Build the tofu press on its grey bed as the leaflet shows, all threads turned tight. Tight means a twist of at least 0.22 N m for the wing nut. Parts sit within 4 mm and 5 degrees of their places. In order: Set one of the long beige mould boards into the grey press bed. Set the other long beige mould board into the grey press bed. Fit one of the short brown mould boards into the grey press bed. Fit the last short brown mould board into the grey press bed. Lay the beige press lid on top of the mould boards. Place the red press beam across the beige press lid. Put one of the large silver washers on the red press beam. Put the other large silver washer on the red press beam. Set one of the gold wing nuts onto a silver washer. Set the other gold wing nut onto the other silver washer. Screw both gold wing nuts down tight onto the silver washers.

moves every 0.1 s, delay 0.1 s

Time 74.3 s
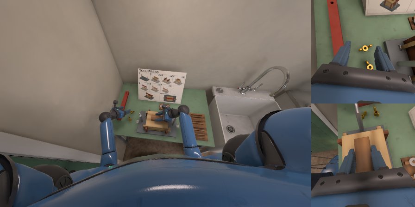C557 R500688332426567509511500599040e552656248 L436697356529570565591500459060e443655241

L482512520501489500500
L475518528501486500500
L472520532502484499500
R500499500 L473519531502484500500
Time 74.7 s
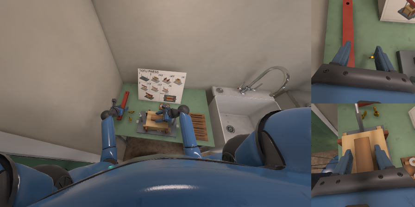C557 R500688332426567509511499599056e552656248 L425705369515568572598499481060e440654250

R503497499 L480514523501488500500
R506495499 L488508514501493500500
R510491498 L494503506501496501500
R513487499
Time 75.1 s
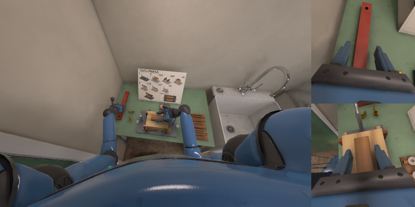C557 R503685332426567509511499599056e552656247 L420708374507567574600500491060e439653256

R515482506499506500500
R518478514499512499488
R524479521500516499500
R529484526500518499500
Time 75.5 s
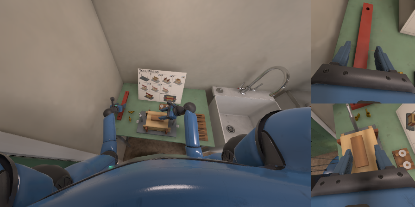C557 R511677337429568520527500596054e551656248 L420708374507567574600500491060e439653256

R533492527500518499500
R535499526499518499500
R537506525499519499500
R537511524500519499500
